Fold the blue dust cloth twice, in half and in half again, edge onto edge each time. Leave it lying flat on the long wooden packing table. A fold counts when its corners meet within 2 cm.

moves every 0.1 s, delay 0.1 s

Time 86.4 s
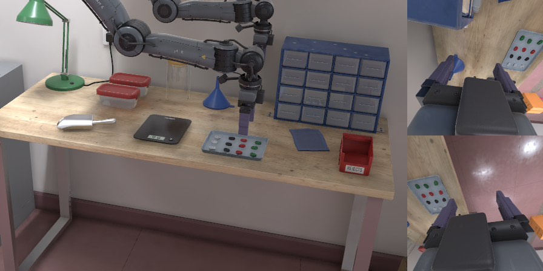C528 R547704659500600500476500403094e458642676 L567697784500600500476500403094e478649799

hold
B500500497
B501500491
B501501482
B501501472
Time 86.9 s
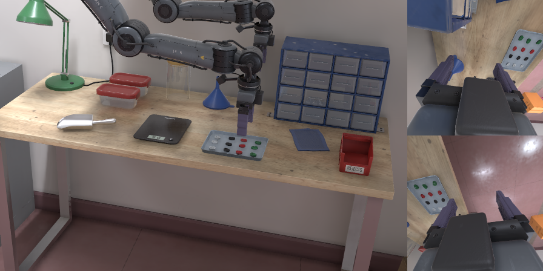C528 R544704656500600500473500404094e456642674 L568697780500600500473500404094e479649797

B502502463
B503502455
B503502447
B503502441
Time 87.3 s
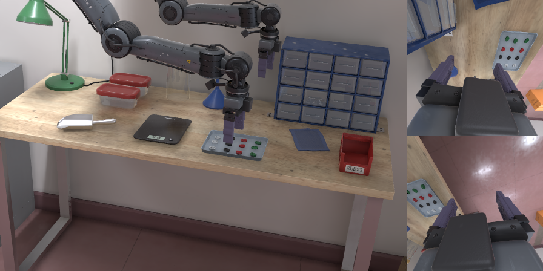C528 R530704636500600500458500409094e447642670 L573697755500600500459500409094e487649788

B504503435
B504503430
B504503426
B505503423
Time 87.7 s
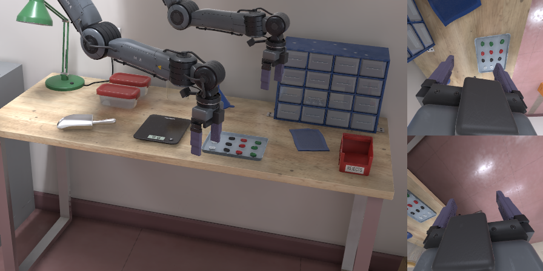C528 R504704614500600500440500420094e431642664 L572697721500600500440500420094e495649772

B505503421
B505503420
B504503421
B504503422
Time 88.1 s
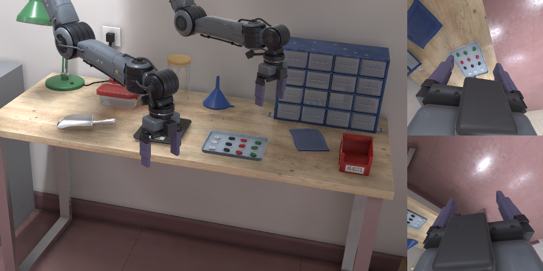C528 R475704597500600500424500435094e413642663 L565697687500600500424500435094e501649751

B504503425
B505503428
B504502432
B504502438
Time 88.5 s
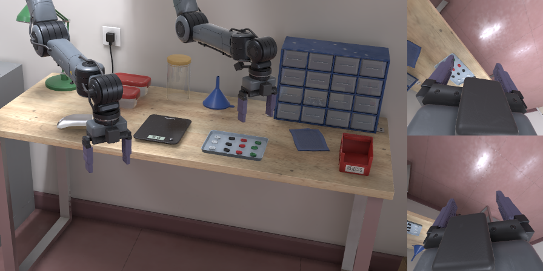C528 R439704587500600500410500456094e396642665 L547697652500600500410500456094e501649732

B503502444
B503502452
B502502460
B502502468
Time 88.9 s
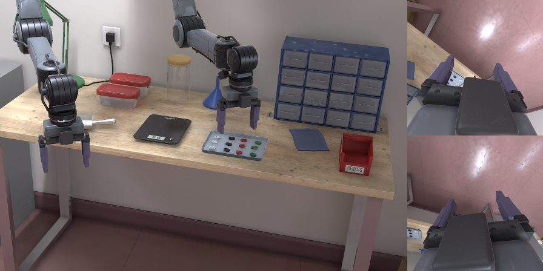C528 R417704585500600500405500469094e385642669 L534697634500600500405500469094e499649719

B501501477
B501500486
hold
hold
